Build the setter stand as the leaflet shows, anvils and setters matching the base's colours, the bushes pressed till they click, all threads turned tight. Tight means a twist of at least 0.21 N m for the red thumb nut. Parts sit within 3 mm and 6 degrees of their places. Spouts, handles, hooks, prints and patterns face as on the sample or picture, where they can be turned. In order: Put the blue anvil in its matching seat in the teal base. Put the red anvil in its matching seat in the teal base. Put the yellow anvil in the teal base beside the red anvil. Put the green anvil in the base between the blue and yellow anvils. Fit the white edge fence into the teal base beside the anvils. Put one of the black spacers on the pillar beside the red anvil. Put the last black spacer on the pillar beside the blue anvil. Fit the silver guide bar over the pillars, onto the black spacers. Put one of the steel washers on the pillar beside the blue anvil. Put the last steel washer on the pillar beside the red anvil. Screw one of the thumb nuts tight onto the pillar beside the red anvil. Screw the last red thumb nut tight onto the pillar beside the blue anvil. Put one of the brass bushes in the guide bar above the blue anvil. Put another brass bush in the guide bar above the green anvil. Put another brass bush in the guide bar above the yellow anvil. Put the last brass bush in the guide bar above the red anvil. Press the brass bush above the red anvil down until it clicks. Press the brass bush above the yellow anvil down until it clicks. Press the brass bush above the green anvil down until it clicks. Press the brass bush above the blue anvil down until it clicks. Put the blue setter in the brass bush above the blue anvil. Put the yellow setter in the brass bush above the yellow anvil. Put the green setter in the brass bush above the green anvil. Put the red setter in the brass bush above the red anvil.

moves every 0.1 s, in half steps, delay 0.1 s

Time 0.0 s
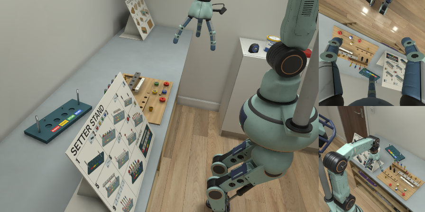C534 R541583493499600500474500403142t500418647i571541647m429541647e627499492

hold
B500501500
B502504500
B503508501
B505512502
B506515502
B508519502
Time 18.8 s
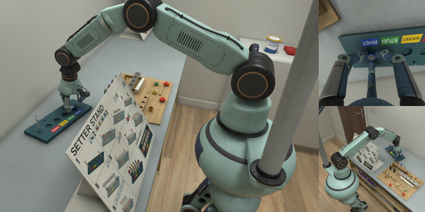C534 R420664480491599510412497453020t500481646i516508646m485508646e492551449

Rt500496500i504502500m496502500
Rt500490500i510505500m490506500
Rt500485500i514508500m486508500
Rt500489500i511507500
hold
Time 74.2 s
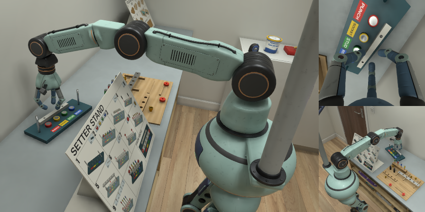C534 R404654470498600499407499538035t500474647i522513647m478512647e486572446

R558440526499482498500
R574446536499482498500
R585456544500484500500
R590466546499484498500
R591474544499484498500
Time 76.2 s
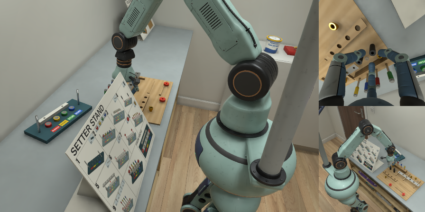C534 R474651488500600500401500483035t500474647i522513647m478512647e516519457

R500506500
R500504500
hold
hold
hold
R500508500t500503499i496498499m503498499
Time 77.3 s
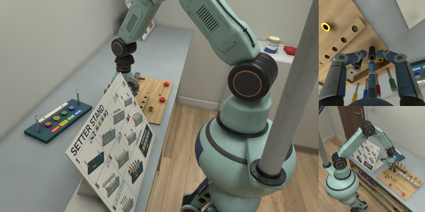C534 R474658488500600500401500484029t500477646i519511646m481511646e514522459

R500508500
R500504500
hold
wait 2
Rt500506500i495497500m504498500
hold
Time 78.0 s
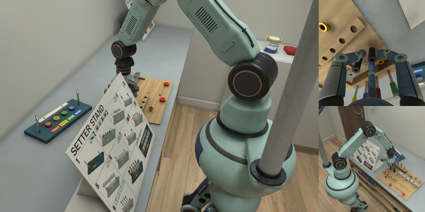C534 R474659488500600500401500484031t500476647i520512647m479512647e513524460

Rt500506500i495497500m505498500
Rt500506500i495497500m505497500
Rt500506500i495497500m504497500
Rt500506500i495497500m505497500
Rt500503498i497498498m503498498
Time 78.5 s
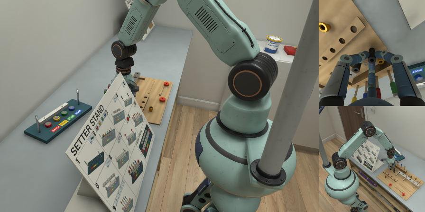C534 R474659488500600500401500484017t500484647i514508647m485509647e513524460

Rt500506496i492495495m507496495
Rt500509495i488493493m511493493
hold
R500494500i489493494
R502484499
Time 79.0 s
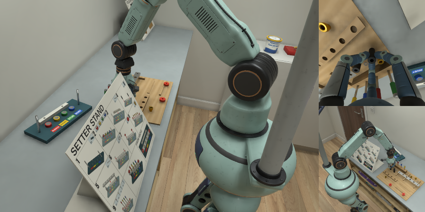C534 R474659488500600500401500484014t500486647i513508647m486508646e513524460

R502470499
R500456500
R496442502500498500500
R492432502500494500500
R480426500500490500500
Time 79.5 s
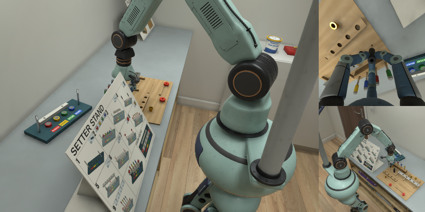C534 R473650488499600500401499483014t500486647i513508647m486508646e517518457

R460420499500486500500
R439424493500482500500
R424436484500482500500
R416450475499484498500i490492494m510494495
R411462466499482498500
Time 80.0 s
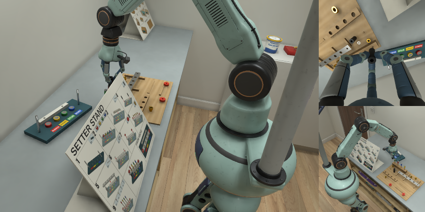C534 R458628486499600500405499468014t500486647i513508647m486508646e520512450

R412474457500482500500
R412480448501482502500
R416486442499484503500
R421490440498484501500
R421494435500482500500
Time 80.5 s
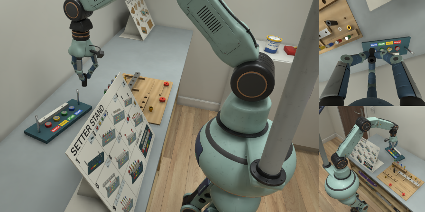C534 R435621472500600500412500453014t500485647i513508647m486508646e509519445

R424498432500482500500
R425502429499482503500
R427506428499484503500
R430510431500484500500
R436516439500482500500
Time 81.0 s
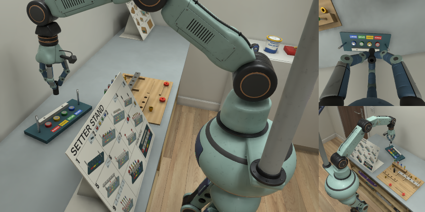C534 R416621454500600500420500440014t500485647i513508647m486508646e497532437

R445522448498482501500
R454528458499482503500
R465532472501486502500
R479534483500488500500
R490532493
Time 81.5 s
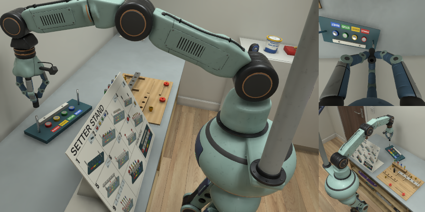C534 R401629440500600500431500427014t500485647i513508647m486508646e487551431

R497526499
R498518501499498503500
R500512500
R500508500500500500500
hold
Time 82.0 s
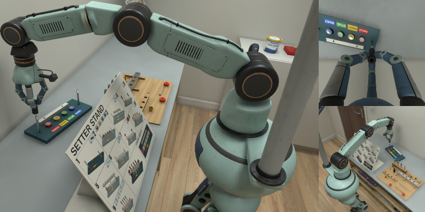C534 R401634440499600500433499426014t500485647i513508647m486508646e486555430

hold
hold
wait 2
R500504500t500510495i490491493m509494495
R500508500501500497500
R500510500500500496500
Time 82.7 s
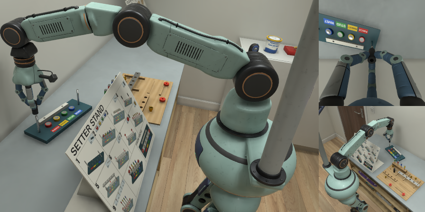C534 R401635440500600500433500426014t500485647i513507647m486508646e486556430

R500510500
R500508500
R500508500
R500506500
R500504500
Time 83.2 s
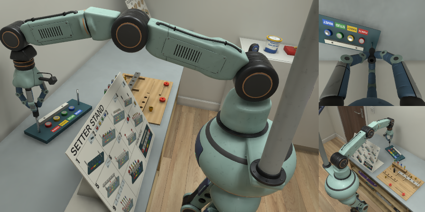C534 R401638440502600500433501426014t500486647i513507646m486508646e485559430

R500502500
hold
hold
R500506500
R500516500i490492494m508493496
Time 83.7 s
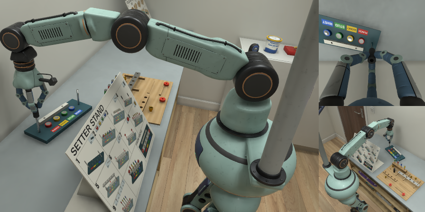C534 R401638440502600500433501426014t500486647i513507646m486508646e485559430

R500526500
R500532500
R500538500
R500542500
R500540500
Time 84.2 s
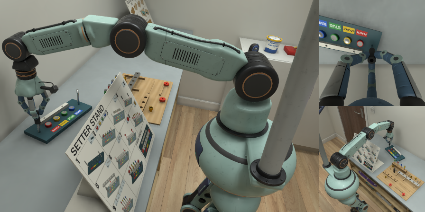C534 R401647440502600500433501426014t500485647i513507646m486508646e484563430

R500538500
R500530500
R500526500
R500518500
R500512500
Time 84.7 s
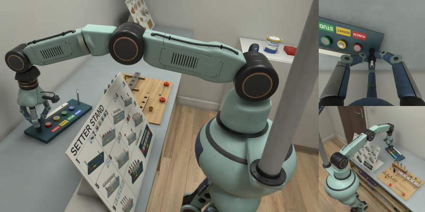C534 R401656440502600500433501426014t500485647i513507646m486508646e483569430

hold
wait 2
Rt500505498i495496498m505497498
Rt500501500i499500500m501500500
Rt500498500i502501500m498501500
Rt500496500i503502500m496502500
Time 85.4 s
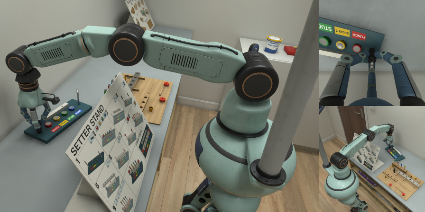C534 R401657440502600500433501426016t500485647i514508647m486508647e483570431

Rt500492499i507504499m493504499
Rm494503500
Ri504502500m497502500
hold
hold
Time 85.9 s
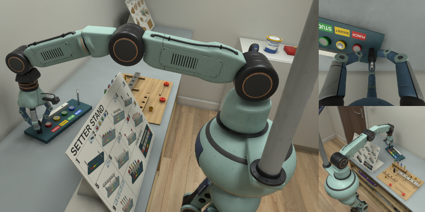C534 R401657440502600500433501426032t500476646i521512647m479512646e483570431

hold
R500492500
R500482500
R500468500
R500454500
R500440500
R500426500
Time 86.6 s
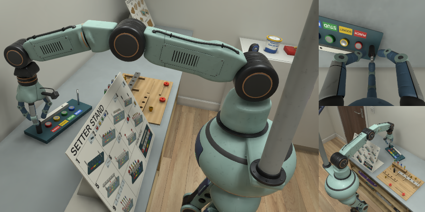C534 R401650440501600500433501426032t500476646i521512647m479512646e483565430

R517428514
R545446536
R567464555500502500500
R580480562
R584492567
